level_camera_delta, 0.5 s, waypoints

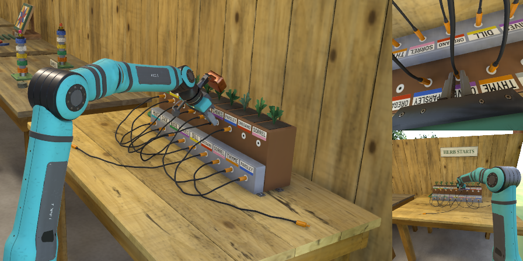R 88 559 1743, 55 75 35, -54 0 84, 12. Base. Camera 1547, 2 32 95, 100 -5 0

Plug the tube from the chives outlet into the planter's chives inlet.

R499498499500500500518
